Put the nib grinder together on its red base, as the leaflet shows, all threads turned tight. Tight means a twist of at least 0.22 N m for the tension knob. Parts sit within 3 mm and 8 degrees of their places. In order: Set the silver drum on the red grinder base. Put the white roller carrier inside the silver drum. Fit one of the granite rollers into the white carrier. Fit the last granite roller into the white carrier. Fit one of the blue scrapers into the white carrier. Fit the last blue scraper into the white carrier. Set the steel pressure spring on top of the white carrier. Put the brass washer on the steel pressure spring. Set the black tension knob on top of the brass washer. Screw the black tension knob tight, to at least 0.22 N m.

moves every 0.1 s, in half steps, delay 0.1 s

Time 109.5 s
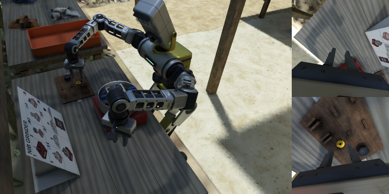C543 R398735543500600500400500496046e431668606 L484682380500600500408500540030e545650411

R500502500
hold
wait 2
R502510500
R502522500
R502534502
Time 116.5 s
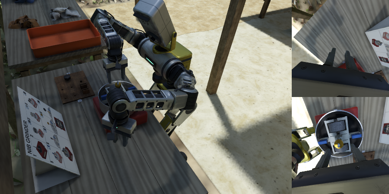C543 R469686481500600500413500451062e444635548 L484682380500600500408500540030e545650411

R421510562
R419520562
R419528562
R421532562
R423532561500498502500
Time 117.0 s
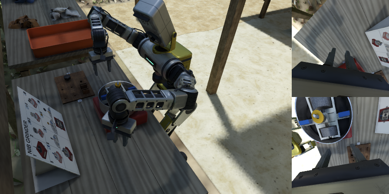C543 R448688497500600500413500450062e435641568 L484682380500600500408500540030e545650411

R423534559e484530565
R423536559e488530563
R425538559e491534558
R425540559e495534556
R425540559500498500500
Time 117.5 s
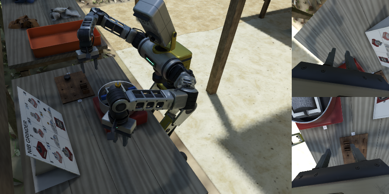C543 R427698514500600500414499449062e431650586 L484682380500600500408500540030e545650411

R425542559
R425544559
R424544557
R426544557
R426546557
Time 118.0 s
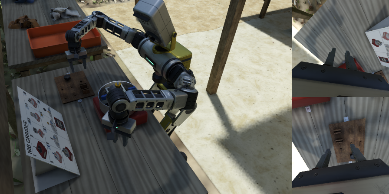C543 R406710530500600499414500448062e430660599 L484682380500600500408500540030e545650411

R426548557500498500500e503518520
R428550554e500518510
R430550554
R437550549
R448546539
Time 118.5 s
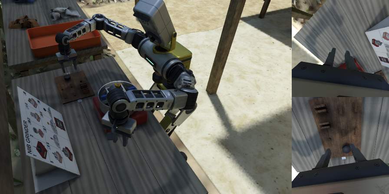C543 R386723546501600499415500448062e430667603 L484682380500600500408500540030e545650411

R462536529
R479526518
R489518508500498502500
R496512503
R498506500
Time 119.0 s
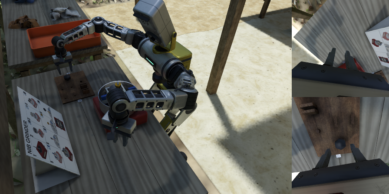C543 R377732553500600500415500447062e430671603 L484682380500600500408500540030e545650411

R500502500
hold
hold
hold
R502512500500502500500
R502524500500504500500
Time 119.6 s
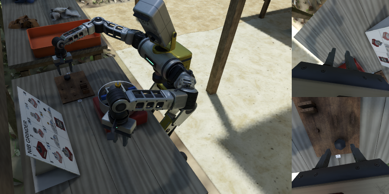C543 R377733554500600500415500447062e429671603 L484682380500600500408500540030e545650411

R502536500500506500500
R502542500500506500500
R500540500500504500500
R500530500
R500516500500502500500
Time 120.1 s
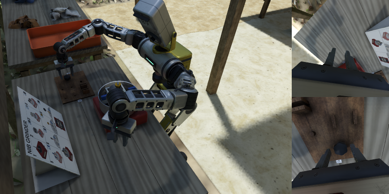C543 R377743553500600500413500451062e429675603 L484682380500600500408500540030e545650411

hold
hold
R500500498500500500476
hold
hold
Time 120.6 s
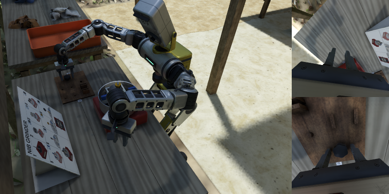C543 R377745553500600500413500452048e429675602 L484682380500600500408500540030e545650411

hold
hold
R500500500500500500494
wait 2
R500482500
R504462497500498500500
R518444487500488500500e505474505
R533436476500478500500
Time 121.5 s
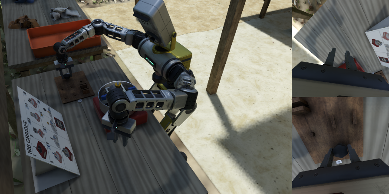C543 R378741553500600500413500451043e429674603 L484682380500600500408500540030e545650411

R545434466500470500500
R554438459502466498500
R561442451502464498500
R565446449500464500500
R567450449500464500500
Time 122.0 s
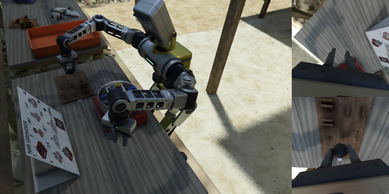C543 R390724543500600500430500429043e430667603 L484682380500600500408500540030e545650411

R567450449500464498500e499472480
R567452449500466498500e498470476
R567456449500464500500e497472472
R566458447500464500500
R568458446500466498500
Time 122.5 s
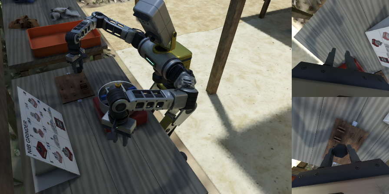C543 R409710529499600500458500409043e430660597 L484682380500600500408500540030e545650411

R570458446500464498500
R570460446500464500500
R568460446500464500500
R570462446500464498500e505468446
R570462444500466498500e509466444
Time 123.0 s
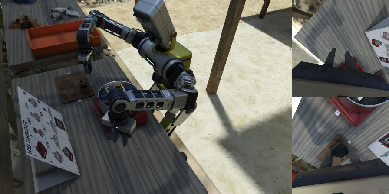C543 R428699513499600500492500400043e429653585 L484682380500600500408500540030e545650411

R570464444500466500500e510470440
R570466444500464500500e512474437
R570466444498464500500e516476435
R572466444498464500500e522478434
R572468444500464500500e525478431
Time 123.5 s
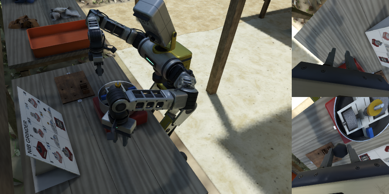C543 R447689498500600500526500403043e432645567 L484682380500600500408500540030e545650411

R572472444500466498500e529480430
R570476446500466498500
R561484453500470500500
R550490461500476500500
R534498472498484500500
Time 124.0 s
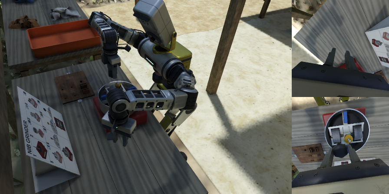C543 R466682483500600501555501417043e440640548 L484682380500600500408500540030e545650411

R519504483498490500500
R509506492
R504504497500498500500
hold
R500502500
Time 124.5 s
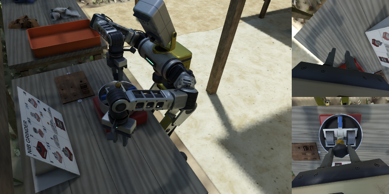C543 R472682478499600500563500422043e443640543 L484682380500600500408500540030e545650411

hold
hold
hold
R500508500500500498500
R500516502
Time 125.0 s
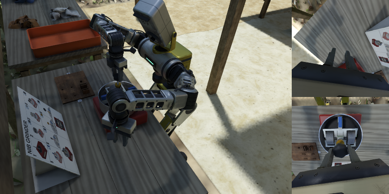C543 R472683478500600500563500422043e443640543 L484682380500600500408500540030e545650411

R500518502
R500518500
R500518500502500500500
R500518500
R500510500
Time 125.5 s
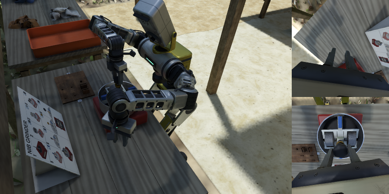C543 R472687478500600500563500422043e441642543 L484682380500600500408500540030e545650411

hold
hold
R500500502500544500500e507484507
R500500502500590500500
R500502502502606500500
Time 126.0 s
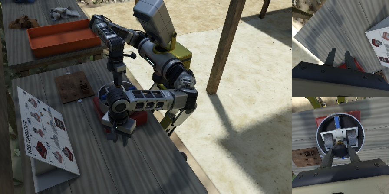C543 R472688478500600500543500410043e441642543 L484682380500600500408500540030e545650411

R500502502502606500500e520468511
R500500502502606500500
R500500502502608502500
R500500502502608502500
R500500502502606500500e528468510
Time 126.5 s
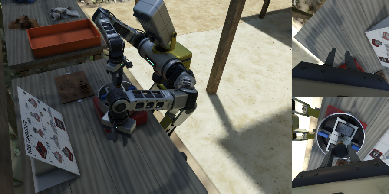C543 R472688478500600500447500415043e447634546 L484682380500600500408500540030e545650411

R500500502502606500500
R500502502502606500500
R500502502502606500500e534468507
R501502504502606500500
R501502504502606500500
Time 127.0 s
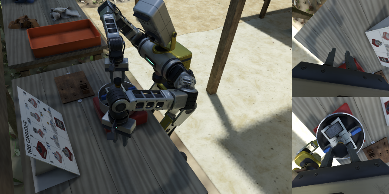C543 R472688478500600500400500500043e455625548 L484682380500600500408500540030e545650411

R501502504502606500500
R500502502502606500500e547474500
R500500502502606500500
R500500502502606500500e532484499
R500500502502606500500e510496498
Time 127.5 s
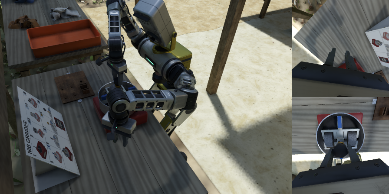C543 R472689478500600500447500585043e466618549 L484682380500600500408500540030e545650411

R500500502502608500500e498502500
R500500502502600500500e500500500
R500500502502562500500
hold
hold
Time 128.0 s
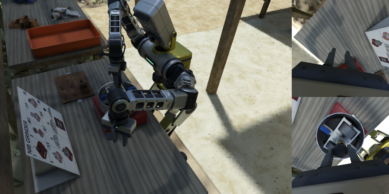C543 R472689478500600500522500597043e468617549 L484682380500600500408500540030e545650411

hold
R500500502502500500510
R500500502502500500508
hold
hold
R500502500500476500500
